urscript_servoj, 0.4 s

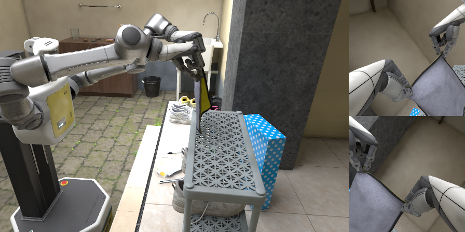R joints 133 76 -113 89 89 -30 39, 775 -326 738, 56 12 -82, 80 18 57, 0, tips 17 42 135, 18 55 136, 7 48 68, -11 47 60. L joints 106 20 -47 66 48 -65 42, 781 -147 738, 50 -26 -83, -73 39 -56, 0, tips 17 -41 135, 18 -55 135, 7 -48 68, -11 -46 60. Torso joints 482. Camera 750 -1083 972, -6 89 -45, 100 7 2
servoj([2.3229, 1.3297, -1.9767, 1.5584, 1.5498, -0.5322, 0.6858]) # right
rq_move(255) # right
set_thumb([0.017, 0.042, 0.135]) # right
set_index([0.018, 0.055, 0.136]) # right
set_middle([0.007, 0.048, 0.068]) # right
set_ring([-0.011, 0.047, 0.060]) # right
servoj([1.8549, 0.3547, -0.8172, 1.1470, 0.8330, -1.1382, 0.7389]) # left
rq_move(255) # left
set_thumb([0.017, -0.041, 0.135]) # left
set_index([0.018, -0.055, 0.135]) # left
set_middle([0.007, -0.048, 0.068]) # left
set_ring([-0.011, -0.046, 0.060]) # left
set_torso([0.482])

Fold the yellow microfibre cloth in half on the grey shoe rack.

servoj([2.2177, 1.2425, -1.9547, 1.4360, 1.6386, -0.5066, 0.5803]) # right
rq_move(254) # right
set_thumb([0.022, 0.079, 0.117]) # right
set_index([0.026, 0.021, 0.116]) # right
servoj([1.8417, 0.2911, -0.8420, 0.9683, 0.8666, -1.0497, 0.6433]) # left
set_thumb([0.022, -0.076, 0.118]) # left
set_index([0.025, -0.022, 0.117]) # left
set_ring([-0.011, -0.046, 0.061]) # left
